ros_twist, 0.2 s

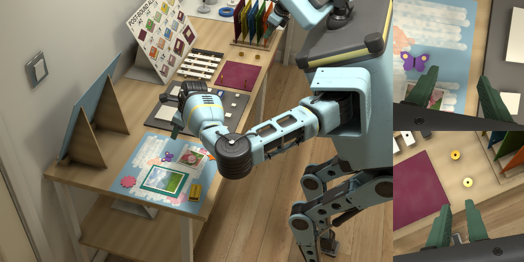R 413 -360 146, 36 -6 -93, -16 -99 1, 20. L 553 262 76, 33 -9 -94, -5 -100 8, 56. Base. Camera 25 1365 1144, 29 -69 -66, -93 -38 -1

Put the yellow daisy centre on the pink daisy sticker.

right_twist: {linear: {x: 0.000, y: 0.000, z: 0.000}, angular: {x: 0.00, y: 0.00, z: 0.00}}
right_gripper: {position: 0.020}
left_twist: {linear: {x: -0.072, y: -0.217, z: -0.001}, angular: {x: 0.06, y: -0.02, z: 0.12}}
left_gripper: {position: 0.056}
cmd_vel: {linear: {x: 0.000, y: 0.000}, angular: {z: 0.00}}
